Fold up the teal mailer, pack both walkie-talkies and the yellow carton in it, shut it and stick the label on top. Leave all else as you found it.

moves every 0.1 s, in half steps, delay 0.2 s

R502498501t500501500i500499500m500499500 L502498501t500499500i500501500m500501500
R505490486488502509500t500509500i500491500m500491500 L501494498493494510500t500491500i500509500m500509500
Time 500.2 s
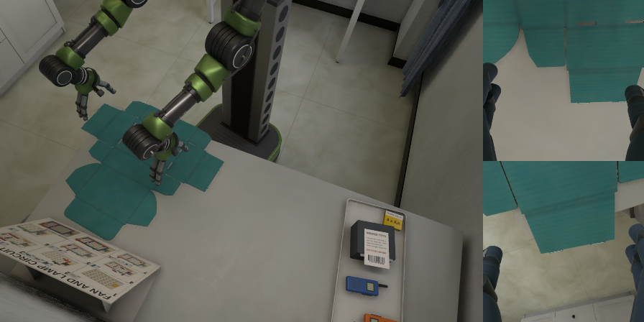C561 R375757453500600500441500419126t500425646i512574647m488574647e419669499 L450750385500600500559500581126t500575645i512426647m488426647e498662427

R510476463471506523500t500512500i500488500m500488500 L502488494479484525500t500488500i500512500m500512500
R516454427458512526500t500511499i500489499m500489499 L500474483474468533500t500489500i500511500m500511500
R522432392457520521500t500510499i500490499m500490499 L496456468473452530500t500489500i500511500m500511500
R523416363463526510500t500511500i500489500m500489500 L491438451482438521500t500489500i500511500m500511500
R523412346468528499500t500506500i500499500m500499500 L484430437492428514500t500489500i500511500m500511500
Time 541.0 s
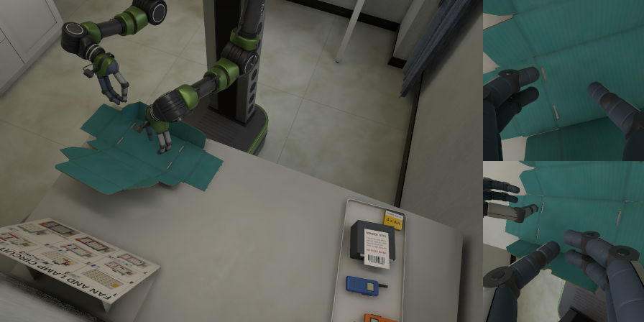C561 R405739438529580448410541514017t500481646i512515647m488515647e420721540 L440755406480596481440503580050t500534645i512467646m488467646e509717473

R527616450519480551500 L609536416490526540500
R521618454519478551500 L590536400486522542500
R515620459521476553500 L570536388488520541500
R509618467521476550500 L550538385489520539500
R505598479514482538500 L505544395487520538500
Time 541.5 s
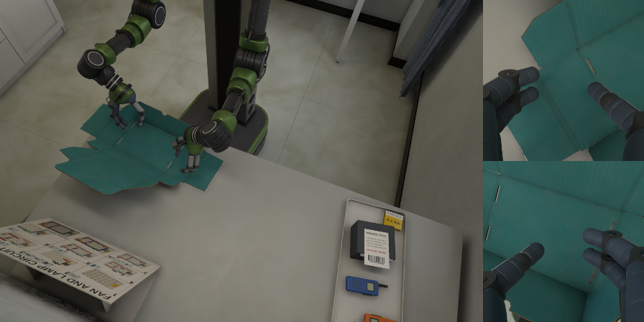C561 R409762429506592462400508504040t500471645i512528647m488528647e420719531 L459763390453586483457494590050t500534645i512467646m488467646e516716467

R503574490 L464548414485520534500
R500554497 L442538450487514525500
R498542503 L439522485
R499528504 L443506513
L444500526
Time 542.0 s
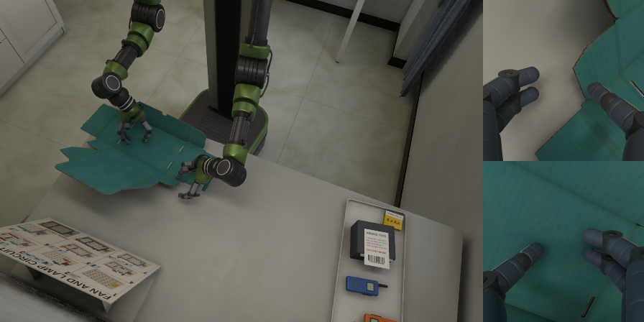C561 R410777426494595468400492496040t500471645i512528647m488528647e421717526 L455771375434573484469493595050t500534645i512467646m488467646e514708449

R498522506t500499501 L443500527
L442502529
Rt500498502 L442502529
Rm500499501 L443500530500502500500
L457500528494508501500
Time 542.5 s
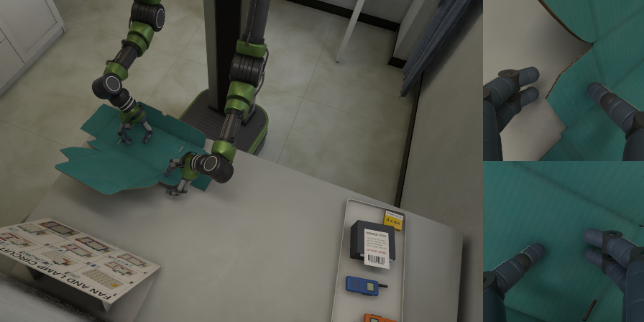C561 R410777426494594467400493496040t500472644i512528647m488529646e421717525 L444771380434573483469494595050t500534645i512467646m488467646e511709452

L473502527489516502500
Rt500498502 L491506526483524503500
L501508523480530503500
L506510522479532505500
Rt500497502m500499500 L509510521479534505500
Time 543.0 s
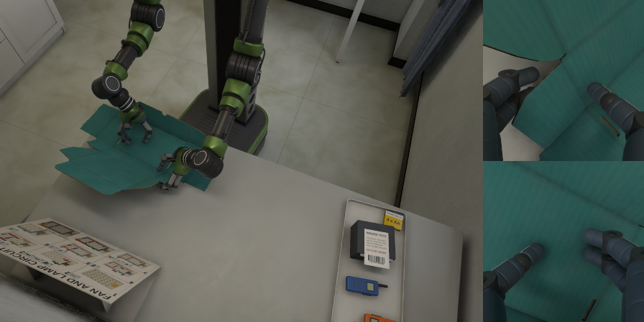C561 R410777426495594467400493496040t500472645i512528647m488528647e421717525 L439772385431571485479501598050t500534645i512467646m488466646e509710454

L509510521478534506500
L509510521480534507500
L509508519480534507500m500502501
L509508519481534509500
L507506518480532507500
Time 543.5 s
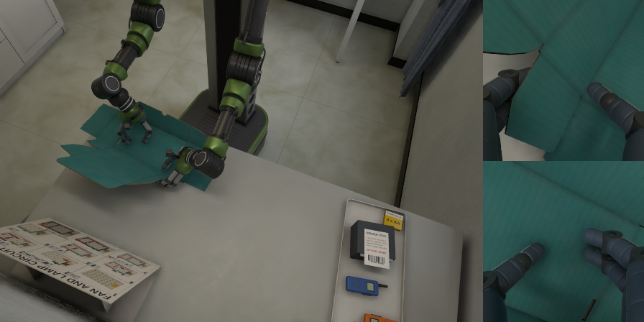C561 R410777426495594467400493496040t500472645i512528647m488528647e421717525 L441773389426566491501515599051t500534645i512467646m488466646e509710454

L505506521477528508500m500502500
Rt500496503 L499500529472518507500m500502500
L496496536468510506500i500502501m500501500
L494492542462504507500m500500499
Rt500495502 L495494544462504507500i500503500
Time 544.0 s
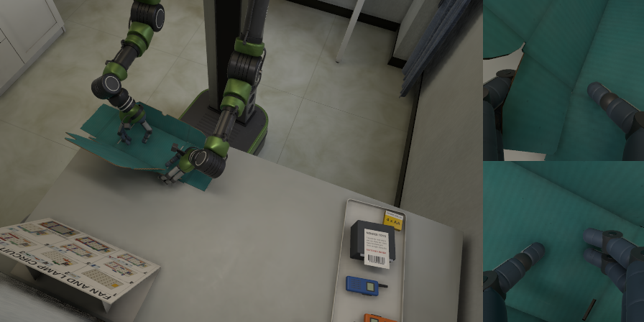C561 R410777426495594467400494496039t500472646i512528647m488528647e421717525 L442774393421561494516531594051t500534645i512465647m488467647e511712458

L498502533i500503500
L497512520483502503500i500503500
Rt500494502m500501500 L498522509i500503500
L498526503
Rt500494501 L498524503i500503499m500501500
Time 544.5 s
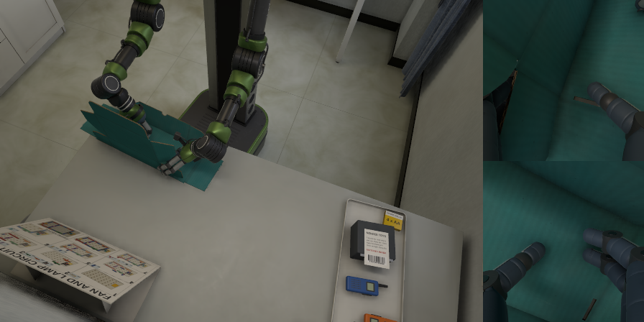C561 R410777426496594467400494496039t500472646i512528647m488527647e420717525 L441774398419557485517547587051t500534645i512466647m488466646e514717470

Lm500502501
R499524504504500505500t500494501 Lt500503501
Lm500503501
Lt500506502m500504501
Rt500494502 Li500501500m500504500
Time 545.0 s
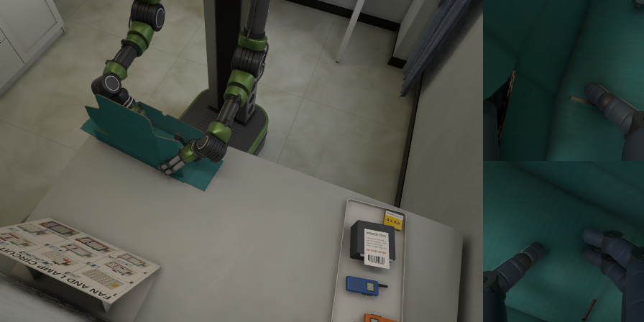C561 R410777426495594467400493496040t500471645i512528647m488528646e421717525 L441775399419556486517547587047t500530644i512468646m488465647e514717470

Lt500507502m500504500
R499518504 Lt500508502m500504500
R499498504 Lt500509502
R491478508t500500501i500495499m500496500 Li500500501m500503500
R458470526t500504500i500494500m500495500 Lt500510502i500499500
R418468544t500506499 Lt500510502
R386478560t500506499i500495500m500495500 Lt500511502
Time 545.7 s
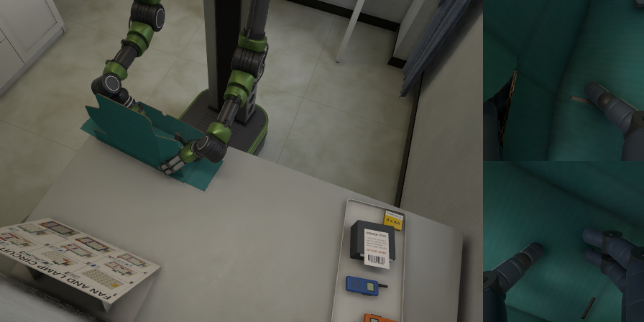C561 R409776427494595468400492496039t500470646i512526646m488526646e421717526 L441775399419557486517546587046t500531645i512468647m488468647e514717469

R370486569500502497500t500505500i500495500m500495500 Lt500511502m500502499
R367488559497512483500t500505500i500495500m500495500 Lt500512502m500501499
R369488547492524467500t500505500i500495500m500495500
R371488534490534453500t500505500i500495500m500495500 Lt500513502
R376490523487538446500t500505500i500495500m500495500
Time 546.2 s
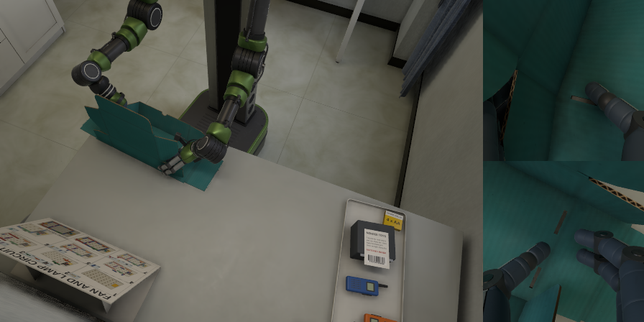C561 R388772437497595468400496499023t500479645i512518647m488519646e414718530 L441775399419557486517546587047t500532645i512467647m488469646e514717469

R389494493487540443500t500505500i500495500m500495500 Lt500514502m500500501
R405498457489540445500t500505500i500495500m500495500
R427502424490542446500t500505500i500495500m500495500
R453506406493544448500t500505500i500495500m500495500 Lt500515502
R502508410497538443500t500505500i500494500m500495500 Lt500515501m500500499
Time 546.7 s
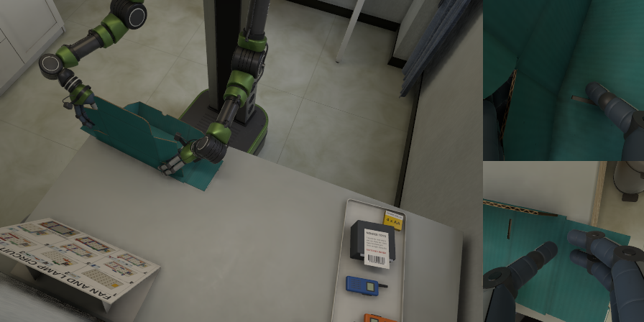C561 R367770437521588458408532522008t500487645i512511647m488512647e397711523 L441775398419557486517546587048t500532645i512467647m488467647e514717469

R546508427498528442500t500505500i500495500m500495500
R556506457499516454500t500501500i500499500m500499500 Lt500515501
R545504486t500510495i500492496m500492496 Lt500516501
R529502518t500519489i500484492m500485492 Lm500501500
R524502545t500524485i500480489m500481490
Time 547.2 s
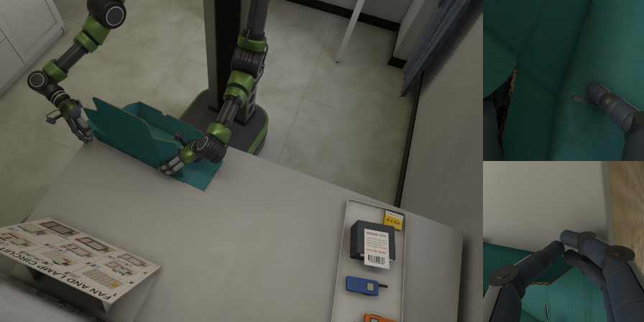C561 R370771423541577450430561538000t500493645i512505647m488506647e389702513 L441775398419557486517546587049t500533645i512467647m488467646e514717469

R529498558497506500500t500516491i500486493m500487494 Lt500516502
R542496561495508506500t500508496i500492496m500493497 Lm500501501
R555494553491512513500t500501500i500498499m500499500
R568490542487512518500t500497502i500502501m500502501
R574488527483504520500 Lt500517502
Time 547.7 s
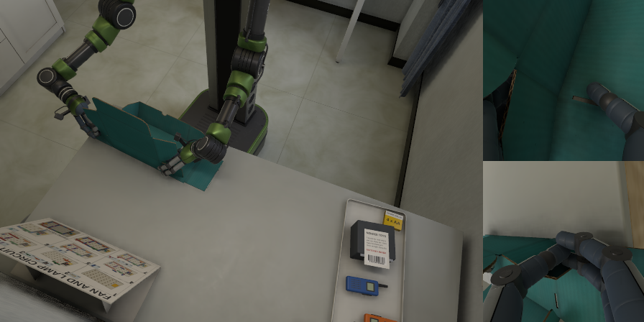C561 R375771431540576448432562539000t500498643i512502645m488502645e401713526 L441774398419557486517546587049t500533645i512467647m488467647e514717469

R578488512479494519500t500502499i500497499m500498499
R575490496477494518500t500512493i500489494m500490495 Lm500502500
R575494483477498515500t500520487i500482490m500483491
R568496468478506513500m500483491 Lt500517501
R562498456479510512500i500483491
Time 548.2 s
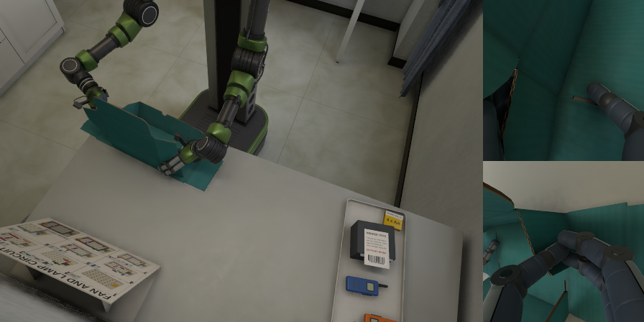C561 R389769434530573438425558533000t500498642i512502645m488503645e416720538 L441774398419557486517546587049t500533646i512467647m488467647e514717469

R550498445483508510500 Lt500518501
R541500441487506508500t500514491i500486492m500487493
R525500452491502506500t500508495i500491495m500492496 Lm500501499
R515496473493498502500t500505497i500494497m500495497
R509466512493490500500t500498499i500501499m500502499
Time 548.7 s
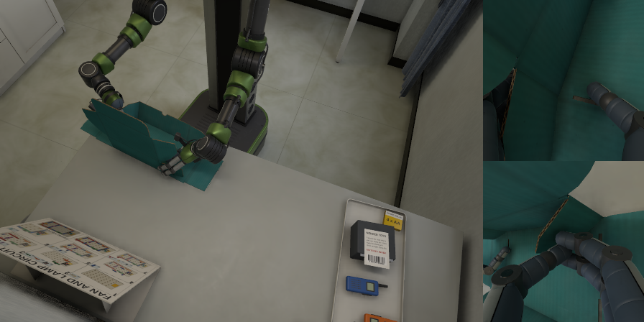C561 R400768424521567429422556529000t500499642i512501645m488502645e420720539 L441774398419557486517546587049t500534646i512467647m488468647e514717469

R503436547494480498500t500486502i500514502m500514502 Lt500518501
R476428574498478493500t500477503i500518502m500521503
R442442586504478491500t500479503i500519502m500520502 Lm500500501
R412464589514482488500i500514501m500511501
R393482588519486487500i500507500
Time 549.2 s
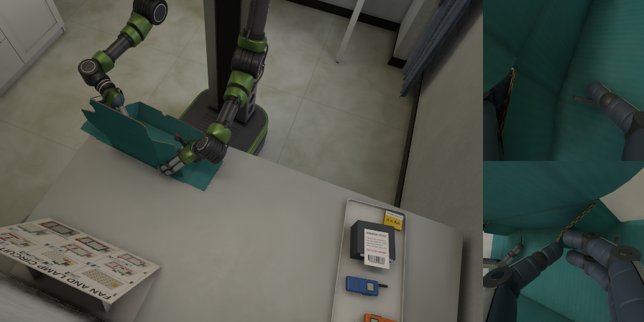C561 R399760430528564429421557521017t500482644i512515647m488517647e420721542 L441774398419557486517546587049t500534646i512467647m488468646e513717469

R381502581527492487500t500499501m500501500
R377520573533498485500 Lt500519501
R375540559542506484500i500499500
R375558545550512482500t500501500
R379574533556520481500m500499500 Lm500501499
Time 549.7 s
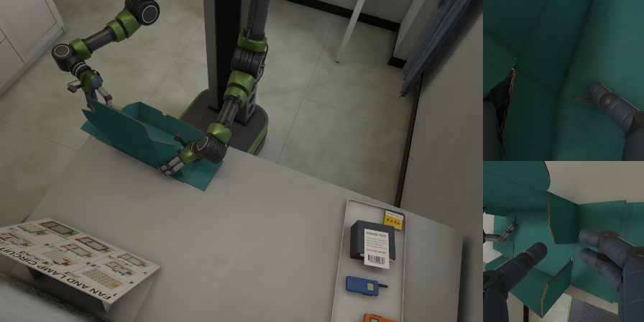C561 R379758446538571440425561524033t500474646i512524647m488524647e408718537 L441774398419557486517546587050t500534646i512467647m488467647e514717469

R388578524557526480500t500501500
R419558515543522485500
R453534510
hold
R494504501
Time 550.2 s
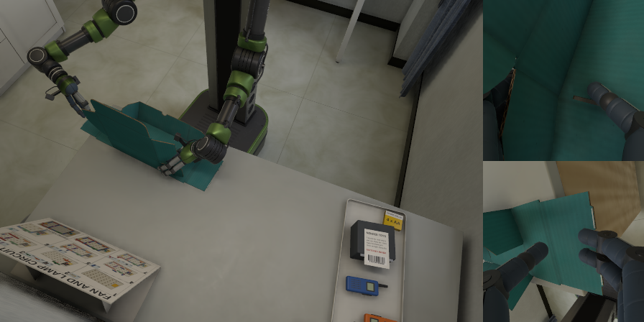C561 R359771452542581460437558552031t500475646i512523647m488523647e392710529 L441774398419557486517546587050t500534646i512467647m488467646e514717469

Lm500500501
hold
R501504498502500501500
R498520499
R500540497
R508550493502500501500
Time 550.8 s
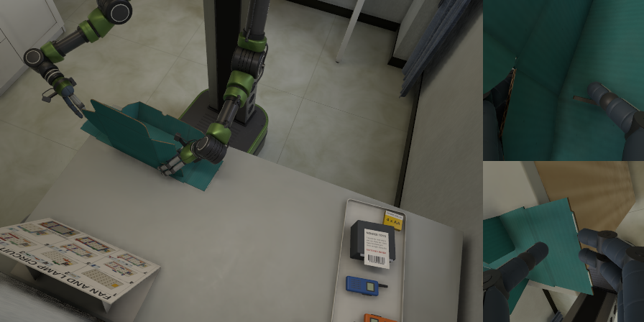C561 R357773452542583462438556555031t500476646i512523647m488523647e391710528 L441774398419557486517546587050t500534646i512467647m488466647e514717469

R517548487 Lm500502500
R530532482
R538514478499500502500
R533480482496502505500 Lt500519500
R524450491491504508500
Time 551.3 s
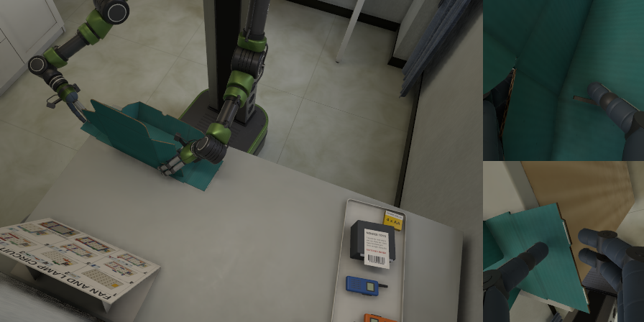C561 R360780450541583463438556556031t500476646i512523647m488523647e391709526 L441774398419557486517546587050t500534646i512467647m488467647e514717469

R515428496486504512500
R516420499483504513500t500499500i500501500m500501500 Lt500519501m500502499
R520418497481504513500
R524420495479504512500t500498500i500502500m500502500
R528424493479502512500t500499500
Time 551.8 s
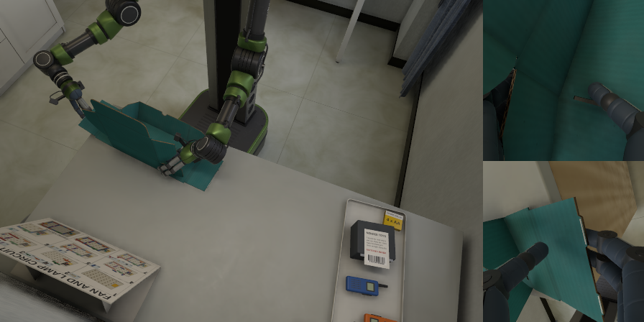C561 R364770448535583457436555553032t500475646i512524647m488524647e401715533 L441774398419557486517546587050t500534645i512467647m488468646e514717469

R533426489479502509500t500498500i500502499m500502499
R538430486480502507500t500499500 Lm500500501
R543434482481500506500t500499500i500501499m500501499 Lt500519502
R548438478484498501500t500499500 Lm500500501
R552444476488496499500i500501500m500501500
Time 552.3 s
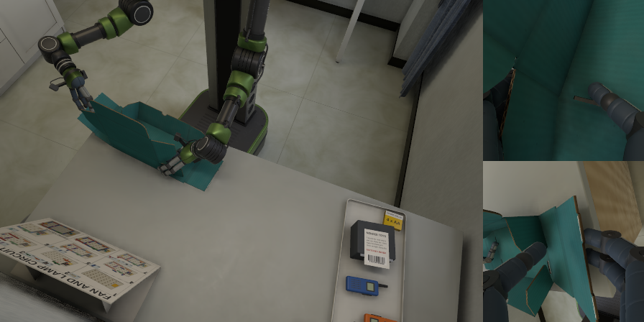C561 R369756446528578445433557547037t500473646i512527646m488527647e410719539 L441774398419557486517546587050t500534645i512467647m488467646e513717469

R557450473491494496500t500499500
R561456471492494494500t500498500
R564464467493494492500t500499500 Lm500501499
R562472469495494494500 Lt500518501
R548482475496494495500m500498500
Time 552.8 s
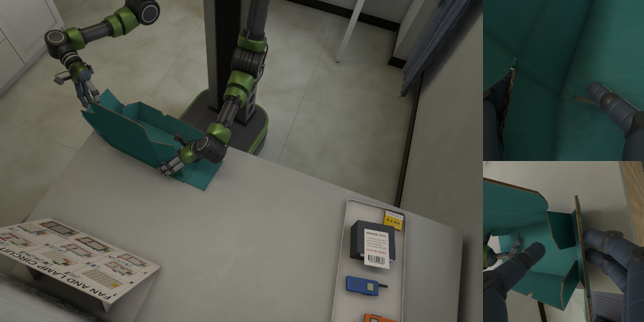C561 R380746441531574440432561540040t500471646i512528646m488530647e414720540 L441774398419557486517546587051t500534646i512467647m488467647e513717469

Li500501500
hold
Rm500498500
hold
Rm500498500 Lm500500501
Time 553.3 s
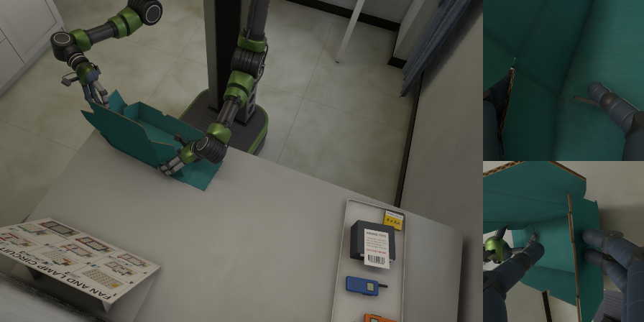C561 R387743438534572440432563537040t500471646i512528646m488529647e416720540 L441774398419557486517546587051t500534646i512466647m488467646e513717469

hold
Li500502500
hold
R497500500
hold
Lm500502500
hold
Rm500498500
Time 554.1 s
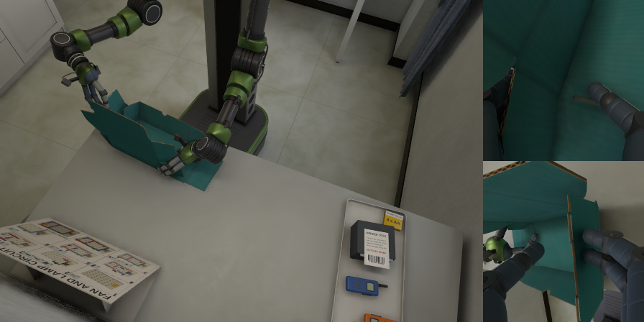C561 R387743438534572440432564537040t500471646i512528646m488528647e416720540 L441774398419557486517546587051t500534646i512467647m488466647e513717469

Lm500502499
Rm500498499
R485504514499504502500
R457508538495508504500
R431514564492514507500 Lm500499500
R415518579490516510500 Li500501499
R407522583490516510500m500499500
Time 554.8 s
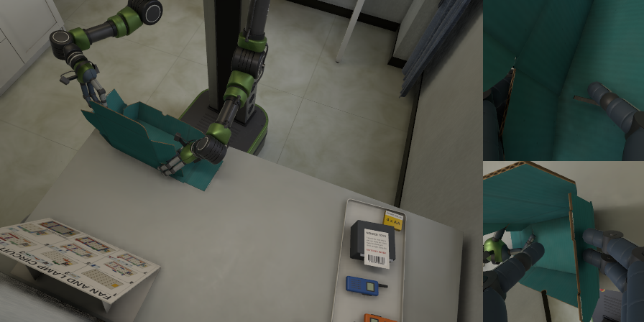C561 R382743442531571437433563538039t500471646i512528646m488527646e416720542 L441774398419557486517546587050t500534646i512467647m488468646e513717469

R402524580493514510500
R398532574495512506500m500500501 Lm500500501
R399540567m500501501
R411560554500504503500t500502499i500499500m500499500
R438586537504504505500t500506499i500497500m500496499
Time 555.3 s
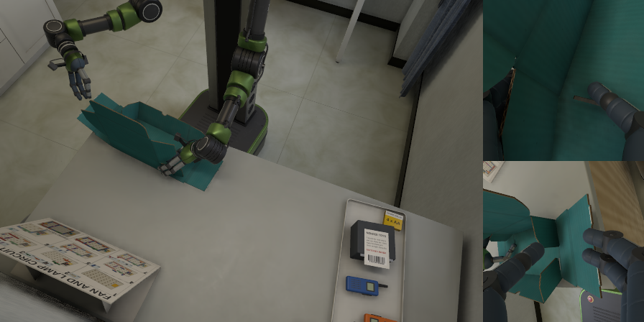C561 R363748457522569431433562541039t500471646i512528646m488527647e414720545 L441774398419557486517546587051t500534646i512467646m488466647e513717469

R466608520507504508500t500501500i500500501m500499500 Li500502500m500502500
R488622509510504507500t500504499i500497499m500496499 Lt500517501
R498608503510504507500t500498500i500499500m500501500
R502572501
R516534492t500498501
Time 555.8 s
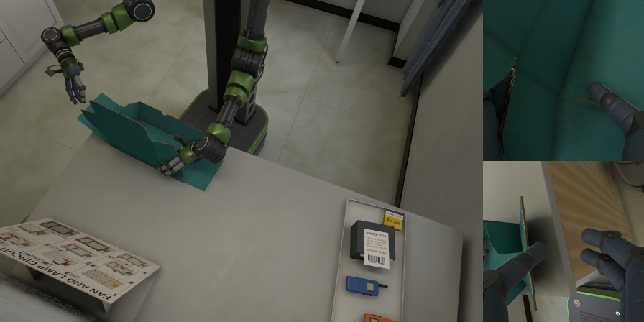C561 R355767462518572433432558545033t500475645i512526646m488524646e409719544 L441774398419557486517546587050t500534646i512467646m488467647e513717469

R541506478 Li500501500
R562486466498500499500t500497500i500503500m500504500
R571466460495498496500t500497500 Lm500502499
R573452462492496494500t500493500i500507500m500507500
R570442462490494493500t500493500 Li500502500
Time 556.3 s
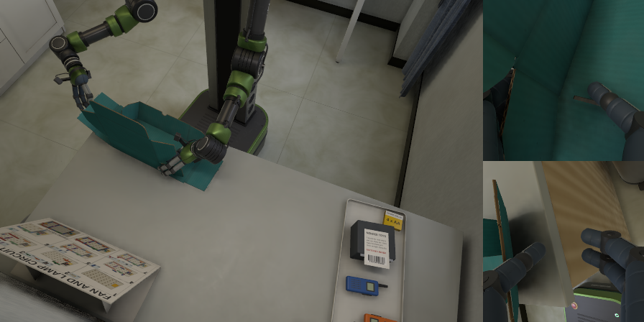C561 R362770458517573434432557545040t500471645i512528646m488528646e413720545 L441774398419557486517546587050t500534646i512467647m488467647e513717469

R570442462489494492500t500494500
R570444462490494493500t500496500
R565456466495496486500t500495500i500502500m500502500
R555472476500498473500 Li500502500m500500501
R546488484506498462500 Lt500517500
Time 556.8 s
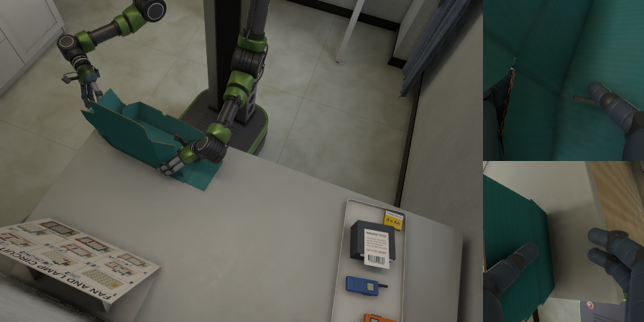C561 R376759450523568430433563540053t500464645i512533646m488533646e420721547 L441774398419557486517546587050t500534646i512467647m488468646e513717469

R538498488509498454500t500499500 Lm500500501
R534502490510498453500
R536504492509498450500t500500501 Lt500517501
R535504493509498450500
R535504493512498449500t500501500
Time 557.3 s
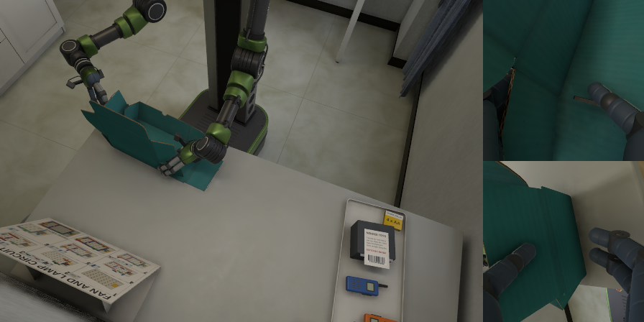C561 R384758448542562434453577543055t500462645i512534646m488534646e419721545 L441774398419557486517546587051t500534645i512467647m488466647e513717469

R535504493512498449500 Lm500501500
R536504492512498449500 Lm500501499
R535506493512498459500t500497500i500503500m500503500 Lt500517502
R533506492517500477500
R529508494519500494500t500494500i500505500m500504500
